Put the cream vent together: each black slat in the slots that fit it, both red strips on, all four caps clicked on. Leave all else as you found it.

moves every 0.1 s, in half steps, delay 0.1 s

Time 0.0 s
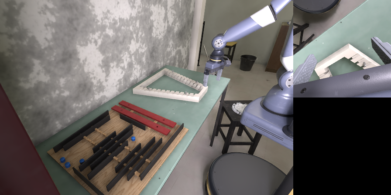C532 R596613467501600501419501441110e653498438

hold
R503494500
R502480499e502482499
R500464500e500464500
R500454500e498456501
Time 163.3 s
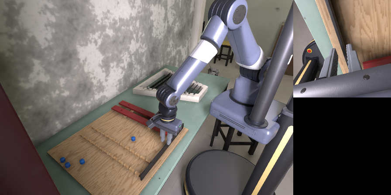C532 R524639380500600501419499559020e572515405

R499522498
R500528497
R502528499498500501500
R501526502
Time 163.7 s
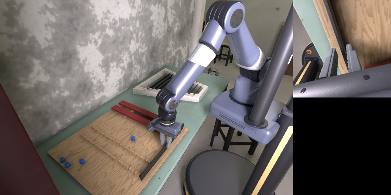C532 R523644379500600501419499559020e571518404

R501522502
R500512500
hold
R501498502
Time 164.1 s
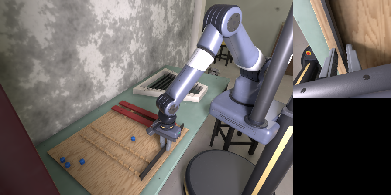C532 R523648379499600500419499559020e569520403

R501498502500500500480
hold
hold
hold
hold
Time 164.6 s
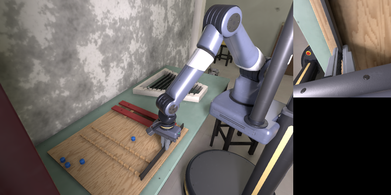C532 R523648379500600501419499559006e568520403

hold
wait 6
R500482500
R501462502
R502442503
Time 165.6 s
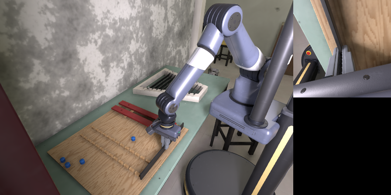C532 R523645379499600500419499559005e569520403

R502432509
R502430529501500502500
R504438553502500503500
R504454579504500505500
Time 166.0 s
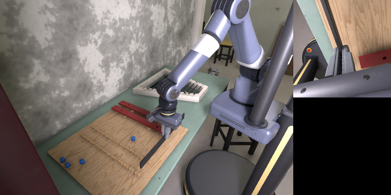C532 R523632383498600501419498558005e575511408

R505474596504500505500
R504486607505500506500
R504494612508500507500
R504498614508500507500
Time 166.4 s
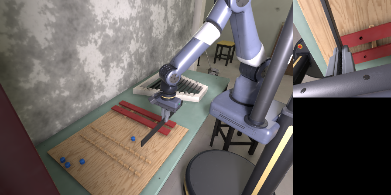C532 R524626404494600504419493558005e580504418

R504498617506500508500
R505498616505500506500
R506498613506500508500
R505498616506500508500
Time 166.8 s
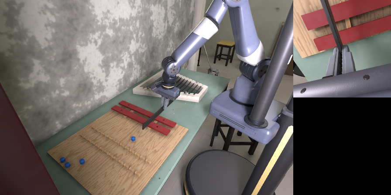C532 R525626432489599508420486558005e583500432

R504498614508500507500
R504498614508500507500
R507498615506500508500
R507498615506500508500
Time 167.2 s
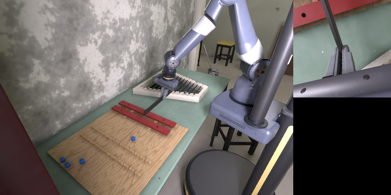C532 R526626453484598512420481557005e584499440

R504498614506500508500
R503498613505500506500
R504496614507500505500
R505496616508500507500
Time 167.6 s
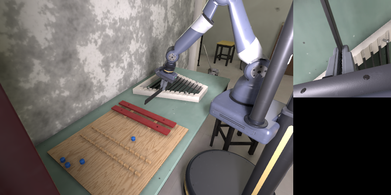C532 R526626478480597515421475556005e585500452

R506496613506500508500
R507498615506500508500
R505496616506500508500
R506496613506500508500
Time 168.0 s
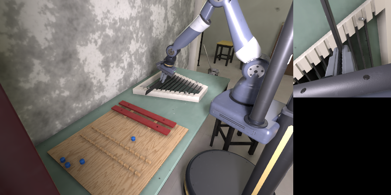C532 R527626503475595519422468554005e587502463

R506496610506500508500
R505500609505500506500
R501504604505500506500
R499512598507500505500
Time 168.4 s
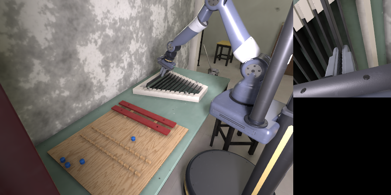C532 R528626527470593522424463553005e588507475

R496520588507500505500
R490532567504500505500
R486542547
R486540527501500502500
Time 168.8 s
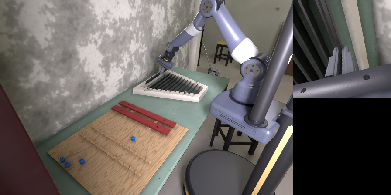C532 R526632544467591525425459552005e586515486

R489530512
R495514504
hold
hold
